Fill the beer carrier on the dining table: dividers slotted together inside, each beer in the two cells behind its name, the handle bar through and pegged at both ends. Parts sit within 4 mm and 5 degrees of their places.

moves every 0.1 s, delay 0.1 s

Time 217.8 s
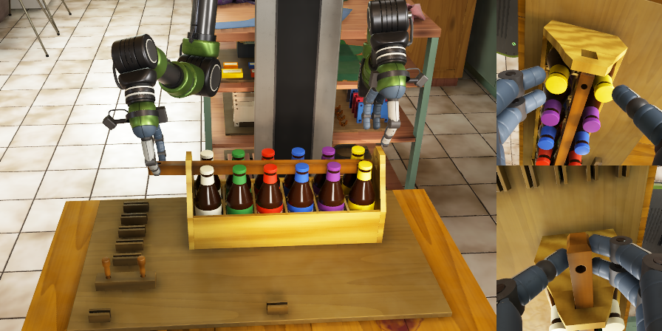C531 R453666531513599504495496600014t500485644i512516646m488515646e470650618 L572649539491600499519500402059t500539645i512462647m488462647e586653619

hold
hold
R501501500500499499500
R501502500500499498500
R501502500500499498500
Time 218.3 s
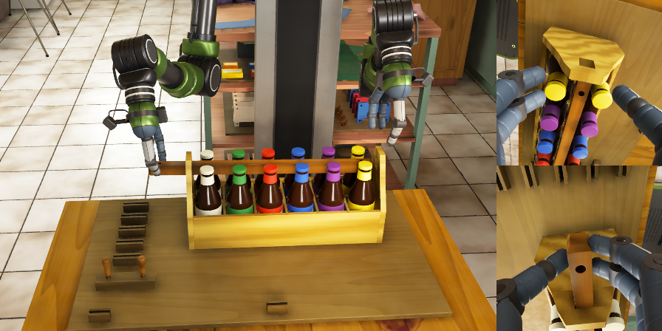C531 R453666531514599504494496600014t500485644i512516646m488515646e470650618 L574649540491600499519500402059t500539645i512462647m488462647e587653620

hold
hold
R504501500
R508501501
R512501501
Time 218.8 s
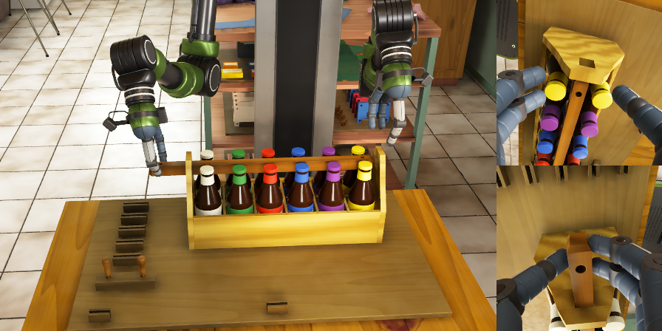C531 R454666530515599505493496600014t500485644i512516646m488515646e470650618 L574649540491600499519500402059t500539645i512462647m488462647e587653619

R515501502
R520501502
R523500502
R518500502
hold
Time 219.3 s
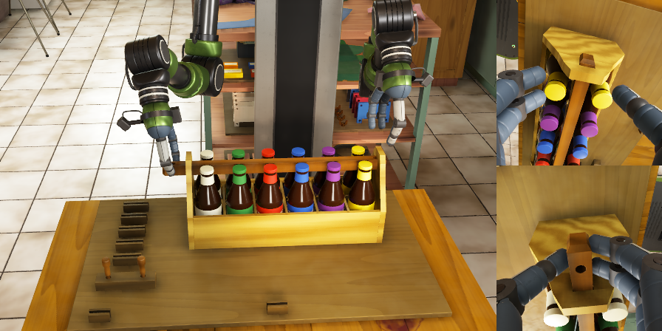C531 R462666531515599505494496600014t500485644i512516646m488515646e472650619 L574649540491600499519500402059t500539645i512462647m488462647e587653619

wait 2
Rt500514495i500487495m500485494
R501499501t500505498i500495498m500495498
R501498500t500499500i500501500m500501500
R501497500t500498500i500502500m500502500
R500490500500499500500t500497500i500503500m500503500
R500482501500498501500t500497500i500503500m500503500
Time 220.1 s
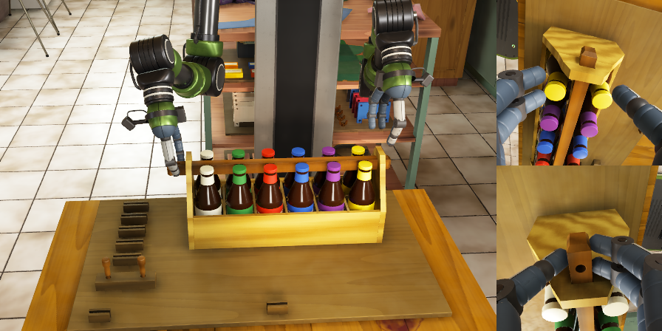C531 R463666531515599505493496600018t500483645i512517646m488517646e473651619 L574649539491600499519500402059t500539645i512462647m488462647e587653619

R498474498499497502500
R496471494499497503500t500498500
R490479485499497503500t500498500i500501500m500501500
R485492476499498503500i500501500m500501500
R479509467499498503500
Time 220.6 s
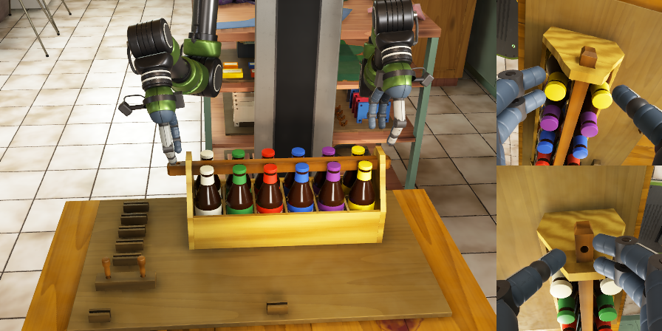C531 R461656528512599504490497599024t500479645i512520646m488520646e471648613 L574649540491600499519500402059t500539645i512462647m488462647e587653619

R475520461498499503500t500499500m500501500
R473527458498499503500
R472529457498499503500
R472529457498499504500
R472529457498499504500
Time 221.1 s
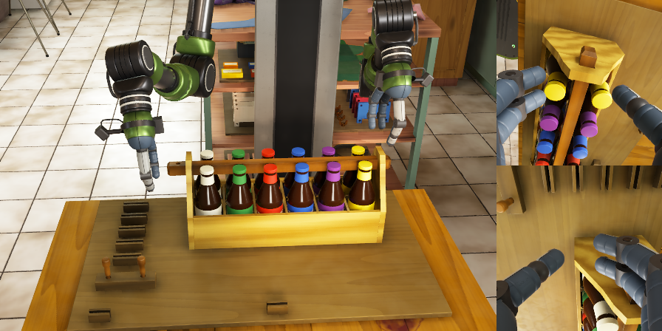C531 R451664511508600503488498599027t500478645i512521646m488521647e467643603 L574649539491600499519500402059t500539645i512462647m488462647e587653620

R472530457498499504500
R473530457498499503500
R474528459497499503500
R476526462497499504500
R481520470
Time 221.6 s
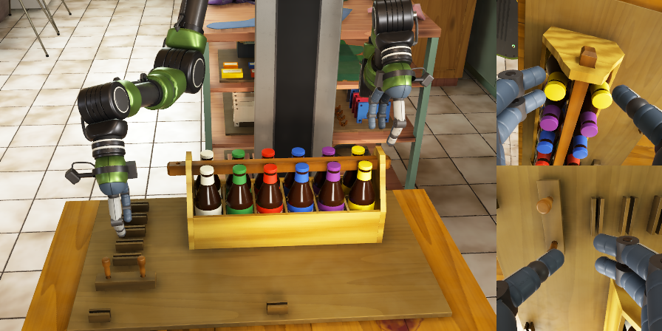C531 R438677492504600502486499599027t500478645i512521646m488521647e461634590 L574649539491600499519500402059t500539645i512462647m488462647e587653620

R487514479498500503500
R493507489
hold
hold
hold
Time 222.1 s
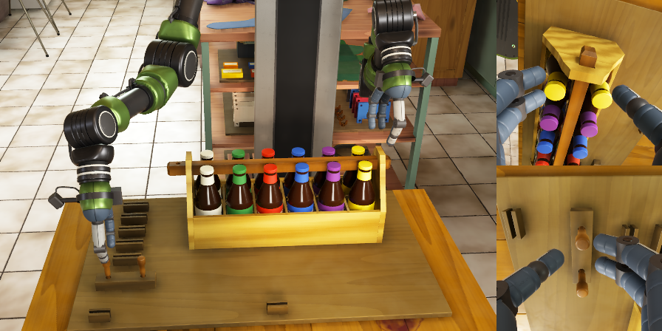C531 R433684483500600500486500599027t500478645i512521646m488522647e458628582 L574649539491600499519500402059t500539645i512462647m488462647e587653620

R500507501t500503500i500496500m500496500
R500515501t500504500m500495500
R500519501i500496500m500495500
R500516501t500504500i500496500m500495500
R500510501t500504500i500496500m500495500
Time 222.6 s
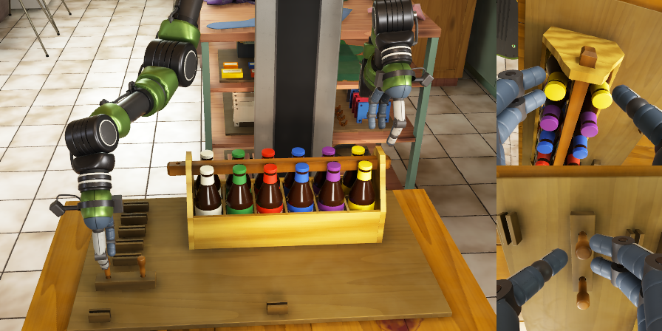C531 R432689483500600500486500599019t500481645i512517646m488517647e458627582 L574649539491600499519500402059t500539645i512462647m488462647e587653620

Rt500504500i500496500m500495500
Rt500504500i500495500m500495500
R501499501t500504500i500495500m500495500
Rt500504500i500495500m500495500
Rt500499500i500495500m500499500
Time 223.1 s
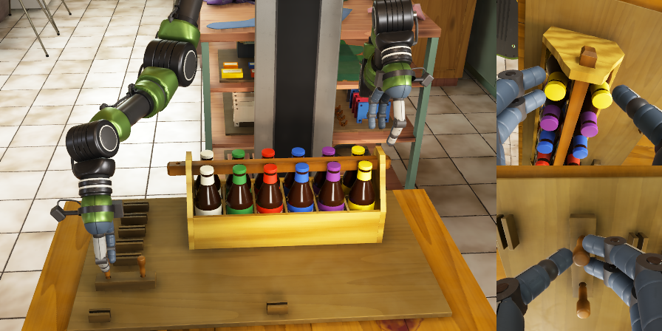C531 R432691483500600500486500599007t500486645i512511647m488511647e458627582 L574649540491600499519500402059t500539645i512462647m488462647e587653620

Rt500505498i500496498m500496498
R501498501t500511495i500493496m500491496
R501490501t500512495
R501480501
R501468503500499500500i500493497
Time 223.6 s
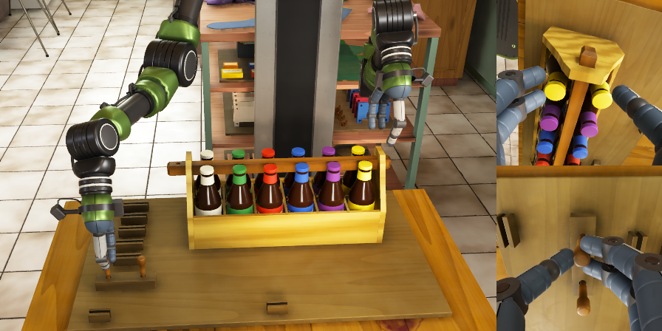C531 R432689483500600500486500599004t500488644i512510646m488509646e458627582 L574649539491600499519500402059t500539645i512462647m488462647e587653620

R504459506501499500500i500492497
R510453516501498500500
R518452527502498500500m500491496
R525455537502498500500t500511495i500491496m500490495
R530459543502498500500t500513494i500489496m500488495
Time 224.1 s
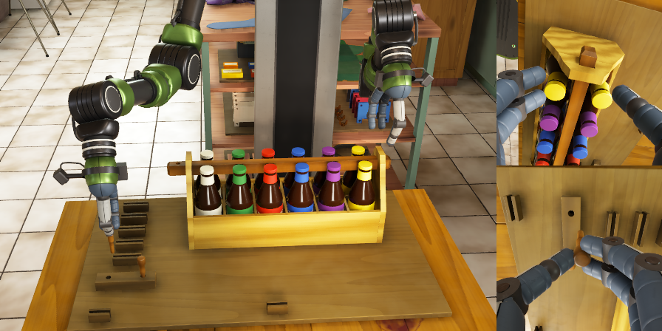C531 R436671489500600501483499599004t500488644i512510646m488509646e460631586 L574649539491600499519500402059t500539645i512462647m488462647e587653620

R532463547502498500500i500489495
R533465548503498500500t500513494
R532465548
R533465548503498500500
R533465548
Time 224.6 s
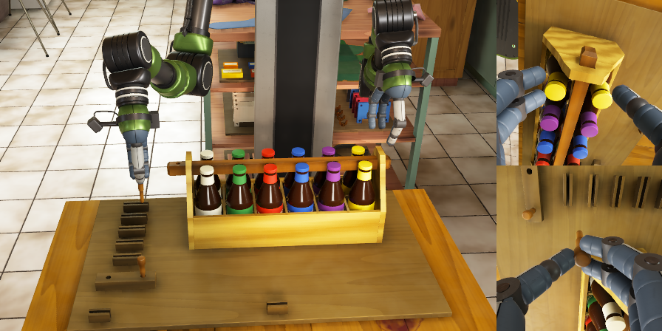C531 R450655509499600503481497598003t500489644i512509646m488509646e466640596 L574649540491600499519500402059t500539645i512462647m488462647e587653620

R532466547503498500500
R530472544503498500500
R526481538503498500500
R519495528502498500500
R512505517
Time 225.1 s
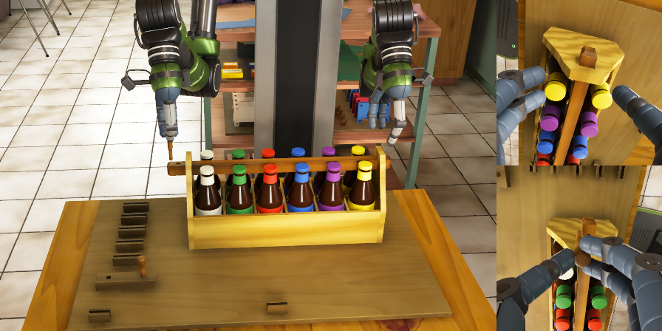C531 R463643527498600505478494597003t500489644i512509646m488509646e471644603 L574649540491600499519500402059t500539645i512462647m488462647e587653620

R506508508501499500500
hold
hold
R500500501
hold
hold
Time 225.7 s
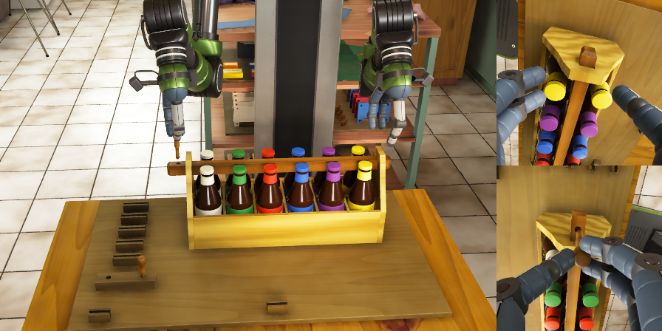C531 R465645530498600507477493597003t500489644i512509646m488509646e473646607 L574649539491600499519500402059t500539645i512462647m488462647e587653619

hold
R500502502499500499500
R500505502497500499500
R500505502
R500504502
R500503501
R500504501
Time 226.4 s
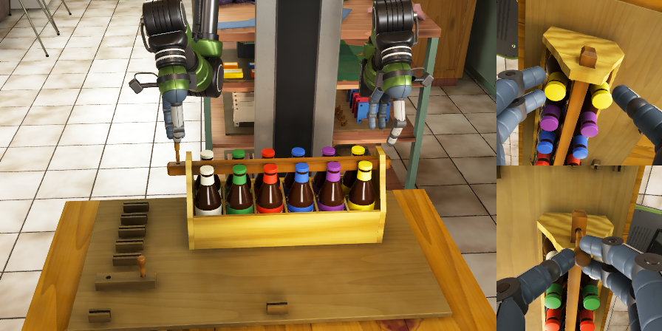C531 R465647531499600504477496597003t500489644i512509646m488509646e473647609 L574649540491600499519500402059t500539645i512462647m488462647e587653620

R500506501
R501508501
hold
hold
R500503501
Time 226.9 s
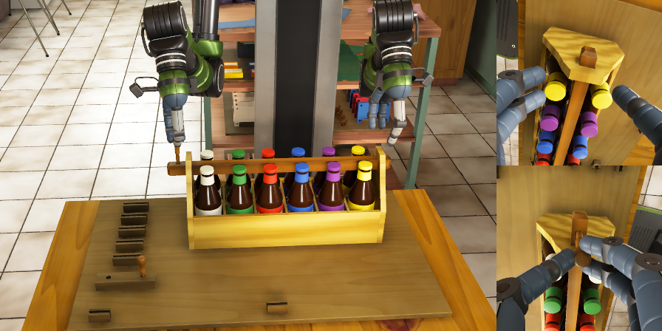C531 R465649531499600504477496597003t500489644i512509646m488509646e473648611 L574649540491600499519500402059t500539645i512462647m488462647e587653620

hold
hold
R500505502
R500508502
R500511502
